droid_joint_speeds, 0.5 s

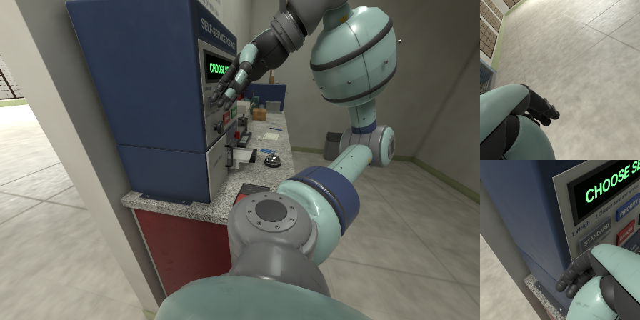R joints 87 130 -14 124 -52 100 -92, 168 -410 1276, 47 49 -73, 56 -81 -19, 60, tips 15 9 124, 21 84 126, 4 85 125, -12 85 122. L joints 146 11 -85 91 108 -97 82, 379 -57 1294, 0 0 -100, -100 0 0, 96, tips 15 12 123, 21 -106 124, 4 -106 125, -13 -107 122. Torso joints 335. Camera 66 -89 1309, 18 -87 -46, -98 -21 1

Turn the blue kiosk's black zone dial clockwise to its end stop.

[0.35, 0.21, -0.55, 0.04, -0.17, -0.16, 0.74, 0.37, 0.000, 0.000, 0.000, 0.000, 0.000, 0.000, 0.000, 0.000, 0.000, 0.000, 0.000, 0.000, 0.00, 0.00, 0.00, -0.02, 0.00, -0.01, -0.01, 0.00, 0.000, 0.000, 0.000, 0.000, 0.000, 0.000, 0.000, 0.000, 0.000, 0.000, 0.000, 0.000, -0.005]
